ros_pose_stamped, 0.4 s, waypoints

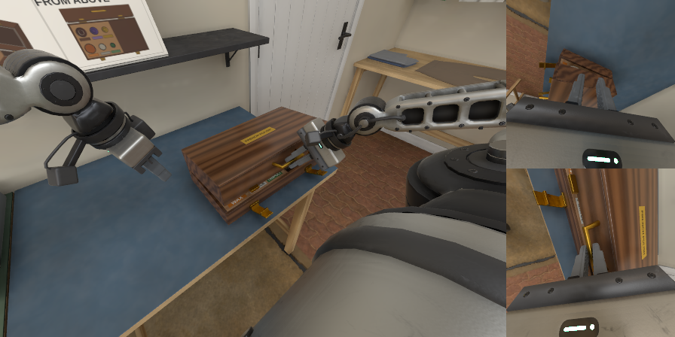R 332 -383 137, 54 26 -80, 83 -1 56, 10. L 440 -85 211, 7 -30 -95, 97 23 0, 23. Base. Head -40 45. Camera 102 -52 498, 54 -45 -71, -64 -77 0
right_pose: {position: {x: 0.3318, y: -0.3833, z: 0.1369}, orientation: {x: 0.646, y: 0.695, z: 0.293, w: 0.117}}
right_gripper: {position: 0.0098}
left_pose: {position: {x: 0.4398, y: -0.0846, z: 0.2107}, orientation: {x: 0.613, y: 0.774, z: -0.099, w: 0.123}}
left_gripper: {position: 0.0227}
base: {forward: 0.0000, left: 0.0000, turn_left: 0.000}
head: {pan: -0.698, tilt: 0.786}

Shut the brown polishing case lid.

right_pose: {position: {x: 0.3313, y: -0.3854, z: 0.1349}, orientation: {x: 0.646, y: 0.695, z: 0.292, w: 0.118}}
right_gripper: {position: 0.0068}
left_pose: {position: {x: 0.4410, y: -0.0909, z: 0.2107}, orientation: {x: 0.613, y: 0.774, z: -0.099, w: 0.123}}
left_gripper: {position: 0.0197}
base: {forward: -0.0002, left: 0.0000, turn_left: 0.000}
